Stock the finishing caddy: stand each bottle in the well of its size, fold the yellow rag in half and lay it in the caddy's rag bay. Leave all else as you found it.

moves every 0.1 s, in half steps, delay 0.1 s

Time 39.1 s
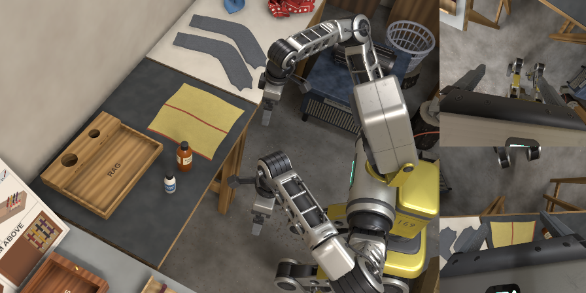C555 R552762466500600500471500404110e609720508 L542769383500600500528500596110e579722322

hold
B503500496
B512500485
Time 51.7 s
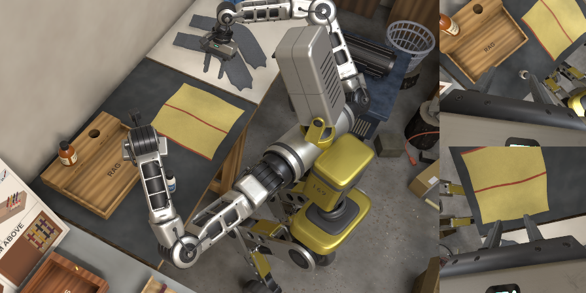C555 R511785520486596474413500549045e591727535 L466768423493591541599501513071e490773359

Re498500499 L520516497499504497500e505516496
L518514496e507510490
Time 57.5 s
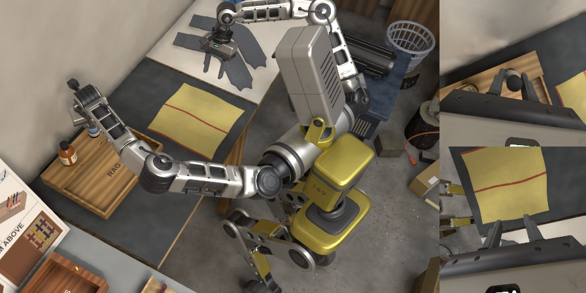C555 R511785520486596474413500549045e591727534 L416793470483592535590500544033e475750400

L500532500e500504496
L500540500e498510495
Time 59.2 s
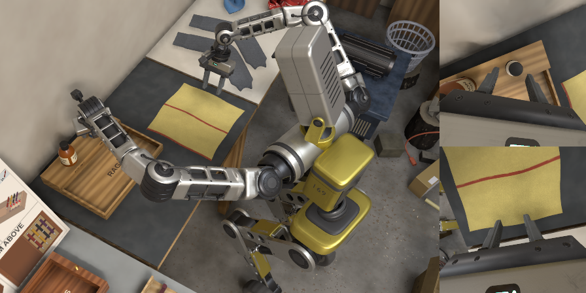C555 R511805520486596474413500549045e588734539 L419796464483592535590500543057e477750393

L563476480487518502497
L571494499485526503500
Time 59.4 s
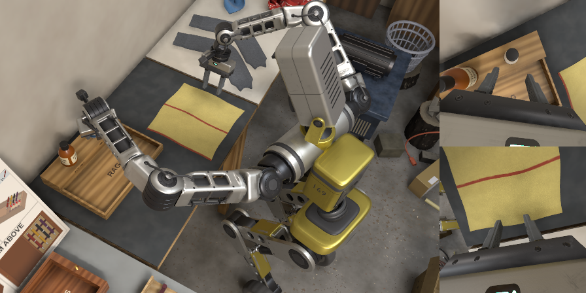C555 R511804520486596474413500549045e589734540 L425793460484593533592502539057e479749387

L573506512483530502497
L573510517483530502500
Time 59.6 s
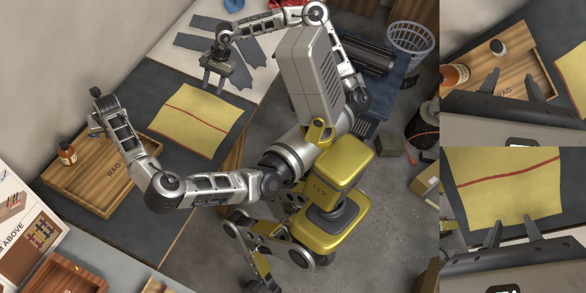C555 R511804520486596474413500549045e589734540 L433792461485594530596506529053e480748385

L572510518484530500500
L573508517484532500500
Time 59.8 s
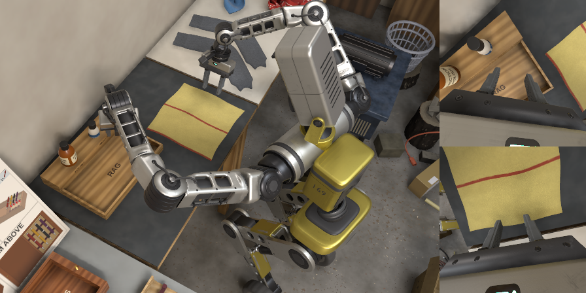C555 R511805520486596474413500549045e589734540 L441794462487596525598509517053e481747385

L573510517484532500500
L572510518485532499500
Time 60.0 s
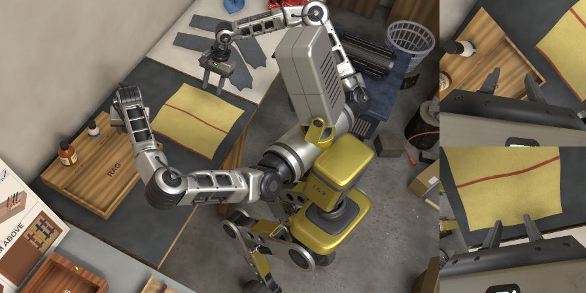C555 R511805520486596474413500549045e589734540 L449795464490597520599510505053e481745386

L572508518486532497496
L572508518486532497500
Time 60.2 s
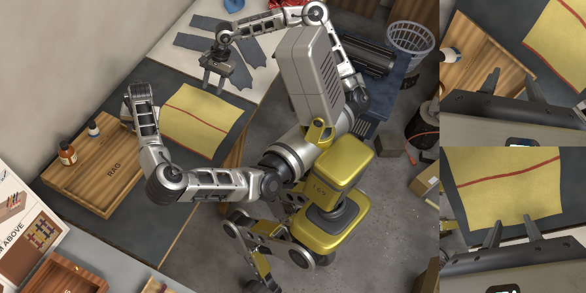C555 R511805520486596474413500549045e589734540 L459796467493599514599509489053e481742389

L573508517488532498495
L573510517488532498500
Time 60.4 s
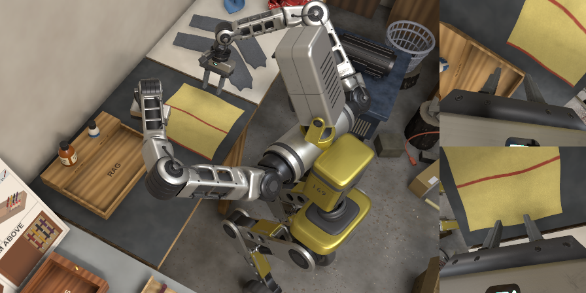C555 R511804520486596474413500549045e589734540 L465796468494599511598508479048e481741390

L573510517487530495500
L570518517487530495500
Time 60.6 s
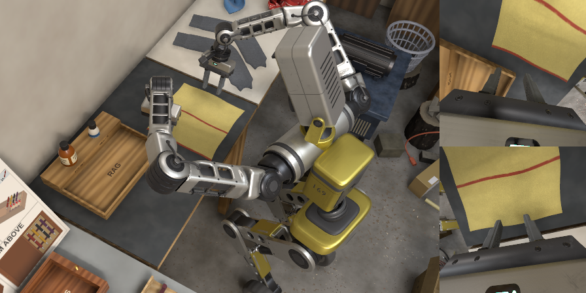C555 R511804520486596474413500549045e589734540 L473798470496600507594506467048e482739393

L562528515489528494500
L540532510493518496500
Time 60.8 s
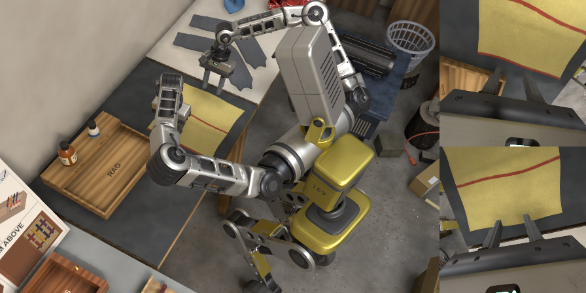C555 R511804520486596474413500549045e589734540 L480800472498600502590502457048e482737398

L520530504496508498500e491512513
L506520501e492512502
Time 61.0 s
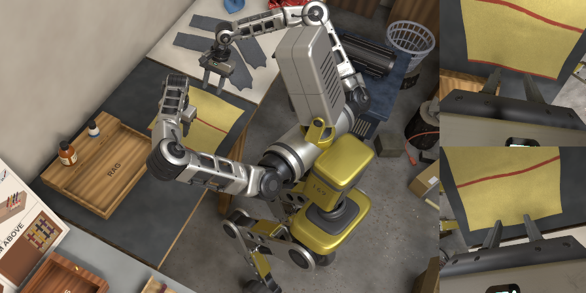C555 R511804520486596474413500549045e589734540 L484803472499600500588500452048e482737401

hold
L500500500
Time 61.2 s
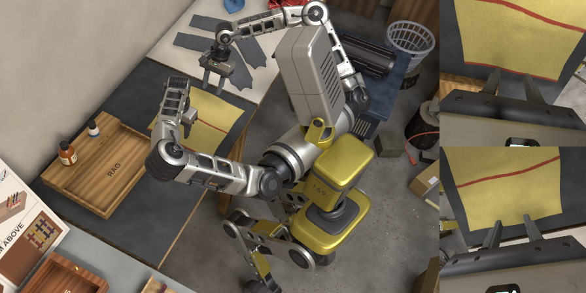C555 R511804520486596474413500549045e589734540 L485805472500600500587500451048e481738402

hold
R502502501 L500502500500502500500
R505514498500502500500 L500514500
